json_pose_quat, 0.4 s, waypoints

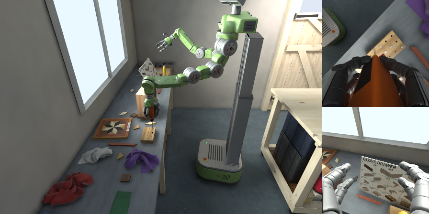R 703 -298 1261, 77 36 -52, 43 -90 1, 100, tips 18 -58 147, 18 58 147, -18 58 146, -18 -58 147. L 540 512 987, -1 1 -100, 59 81 1, 17, tips 19 16 145, 18 -17 145, -18 -19 146, -18 18 145. Base. Camera 148 1569 1729, 25 -82 -51, -96 -26 -5
{"right": {"position": [0.703, -0.298, 1.261], "rotation": [0.104, -0.851, -0.194, -0.477], "gripper": 0.100, "thumb": [0.018, -0.058, 0.147], "index": [0.018, 0.058, 0.147], "middle": [-0.018, 0.058, 0.146], "ring": [-0.018, -0.058, 0.147]}, "left": {"position": [0.540, 0.512, 0.987], "rotation": [0.008, -0.309, -0.951, -0.005], "gripper": 0.017, "thumb": [0.019, 0.016, 0.145], "index": [0.018, -0.017, 0.145], "middle": [-0.018, -0.019, 0.146], "ring": [-0.018, 0.018, 0.145]}, "base": [0.000, 0.000, 0.000]}

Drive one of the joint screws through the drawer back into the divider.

{"right": {"rotation": [0.105, -0.851, -0.193, -0.477], "middle": [-0.018, 0.058, 0.147], "ring": [-0.018, -0.057, 0.147]}, "left": {"position": [0.540, 0.514, 0.988], "gripper": 0.002, "thumb": [0.017, -0.012, 0.129], "index": [0.020, 0.028, 0.111], "middle": [-0.016, 0.029, 0.109], "ring": [-0.016, -0.030, 0.108]}}
